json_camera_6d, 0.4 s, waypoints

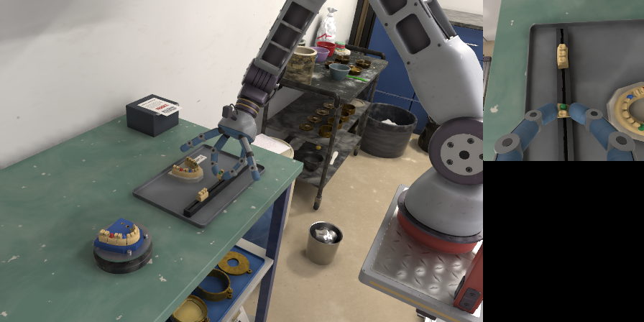R -54 21 963, -40 91 -13, -85 -32 41, 126, tips 18 -103 129, 18 103 128, -18 12 147, -18 -13 148. Camera 588, 9 -85 -52
{"arm": {"position": [-0.054, 0.021, 0.963], "rotation": [-0.332, -0.275, -0.902, -0.852, -0.322, 0.412], "gripper": 0.126, "thumb": [0.018, -0.103, 0.129], "index": [0.018, 0.103, 0.128], "middle": [-0.018, 0.012, 0.147], "ring": [-0.018, -0.013, 0.148]}}

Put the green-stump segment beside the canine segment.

{"arm": {"position": [-0.070, 0.007, 0.920], "rotation": [-0.222, -0.188, -0.957, -0.927, -0.265, 0.267], "gripper": 0.126, "thumb": [0.018, -0.103, 0.129], "index": [0.018, 0.103, 0.127], "middle": [-0.018, -0.001, 0.141], "ring": [-0.018, -0.001, 0.143]}}
